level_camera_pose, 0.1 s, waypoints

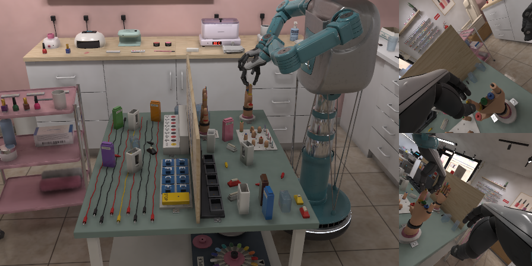R 263 714 2173, -26 89 -37, -82 -41 -40, 58, tips 15 10 124, 21 83 125, 4 83 125. L 256 708 1957, 0 100 -1, 100 0 6, 21, tips 15 -29 125, 21 -65 126, 4 -65 126. Base. Camera 921, 0 45 89, 100 0 0
R566679793474589463418459460058t500500500i500500500m500500500 L564677739500600499600500506021t500500500i500500500m500500500 B500500500

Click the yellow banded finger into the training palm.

R566678793474589463418459460058m500499500 L564677739499600498600501506011t500494500i500507500m500506500
